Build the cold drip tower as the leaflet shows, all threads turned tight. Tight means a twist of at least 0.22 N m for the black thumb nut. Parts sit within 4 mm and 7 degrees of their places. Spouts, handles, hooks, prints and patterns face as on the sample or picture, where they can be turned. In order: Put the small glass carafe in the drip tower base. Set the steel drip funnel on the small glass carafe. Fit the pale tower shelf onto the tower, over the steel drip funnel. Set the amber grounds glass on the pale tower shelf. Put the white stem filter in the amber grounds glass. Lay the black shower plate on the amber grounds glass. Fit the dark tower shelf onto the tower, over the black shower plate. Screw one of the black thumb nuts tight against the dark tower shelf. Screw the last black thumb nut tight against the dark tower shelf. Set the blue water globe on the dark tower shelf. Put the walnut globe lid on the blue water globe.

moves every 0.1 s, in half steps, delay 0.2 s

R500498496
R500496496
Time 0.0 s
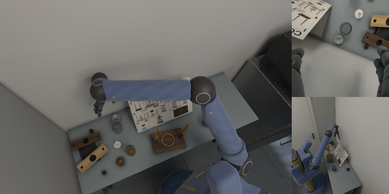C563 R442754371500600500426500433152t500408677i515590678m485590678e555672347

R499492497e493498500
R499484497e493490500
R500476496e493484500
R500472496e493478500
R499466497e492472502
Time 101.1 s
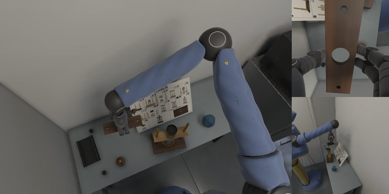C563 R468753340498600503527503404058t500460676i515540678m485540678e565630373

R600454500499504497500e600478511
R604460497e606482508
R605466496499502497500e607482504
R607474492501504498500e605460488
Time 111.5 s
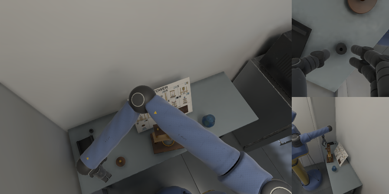C563 R426824283500600500579500439043t500467677i515532678m485532678e495677339

R501512498
R501524498
R502530497
R501530498e510558511
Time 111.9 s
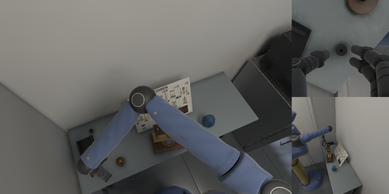C563 R426826283500600500579500439043t500467677i515532678m485532678e495677339

R501526498e516564515
R503520499e512548510
R501506498e505520503
hold
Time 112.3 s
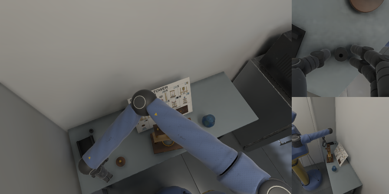C563 R426832283500600500579500439043t500467677i515532678m485532678e497688340

hold
hold
R499498497t500505500i500496500m500496500
R498498496t500512500i500489500m500489500
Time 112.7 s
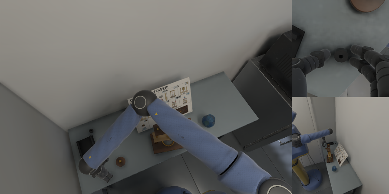C563 R426833283500600500579500439043t500467677i515532678m485532678e497690340

Rt500507498i500494499m500494499
Rt500502500i500498500m500498500
Rt500502500i500499500m500498500
Rt500513496i500490497m500490497
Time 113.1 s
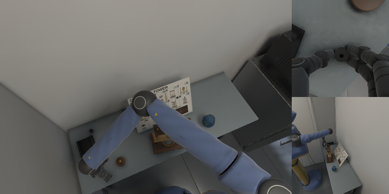C563 R426833283500600500579500439027t500475676i515525678m485524678e496690340

Rt500502500i500497500m500497500
Rt500504499i500497499m500496499
R501494498t500512495i500491497m500489496
R501482498500494500500t500522490i500484494m500482493
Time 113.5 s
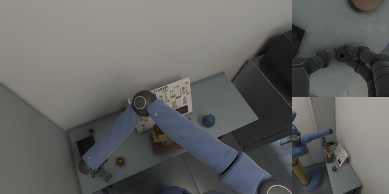C563 R426833283500600500579500439023t500477676i515522677m485522678e496690340

R501464498500488500500t500522490i500483494
R501438498500480500500t500522491i500483494m500482494
R500414500500472500500i500483494m500481493
R500400500500466500500t500522491i500482494
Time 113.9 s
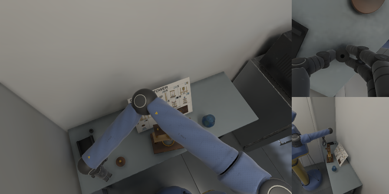C563 R426826283500600500584500446018t500480675i515521677m485521677e497684341

R501392498500462500500t500521491e510408504
R502390497498462499500t500520491i500483494m500482493e510406499
R506390499499464497500t500518492i500485494m500483494
R509392501501464498500t500517493i500486495m500484495
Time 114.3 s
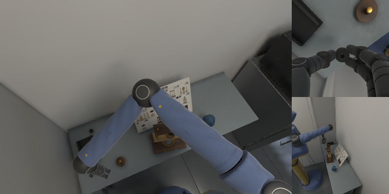C563 R426803283499600500595501470018t500480675i515521677m485521677e499664342

R514392504500462500500m500485495
R528398508498464499500t500516494
R542406512498464499500t500515494i500487496m500486495
R559422519500464500500i500488496e557426522
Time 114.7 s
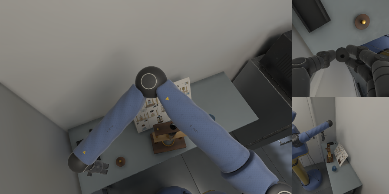C563 R430781284500600500600500497018t500480675i515521677m485521677e506645344

R575436527501464498500t500514494m500487495
R588448533499464497500t500514495i500489496m500488496
R593458533499464497500t500513495
R594466534499464497500
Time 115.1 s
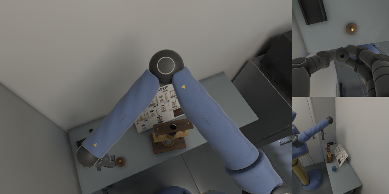C563 R445766289499600500597501525019t500480675i515521677m485521677e520630350

R595466537499462497500e589458540
R592466537500464500500e592460535
R592464537501464498500t500513495i500490497m500489496e594460531
R594462538499462497500t500512495e601466531
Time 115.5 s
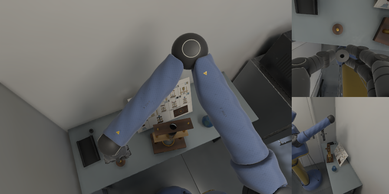C563 R465759298499600500587501550019t500480676i515521677m485521677e539621358

R591460539499462497500e605468529
R589460540499464497500e609470527
R587460541501464498500e610470520
R589460542501462498500e617474517
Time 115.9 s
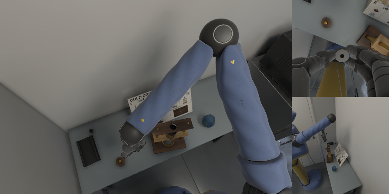C563 R485751307499600500569501572019t500479676i515521677m485521677e562613363

R590460541501464498500e622480513
R591462544499464497500e626484511
R591464544499462497500e626490507
R591470544501462498500e628496503
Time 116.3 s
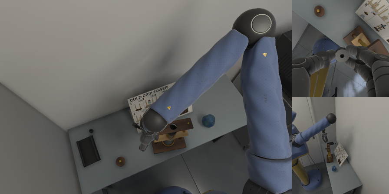C563 R505743316499600500547501588019t500479676i515521677m485521677e589607366

R592476545501464498500e630504500
R594482546501464498500e631514498
R595488544501464498500e630524497
R595498544501464498500e626532495
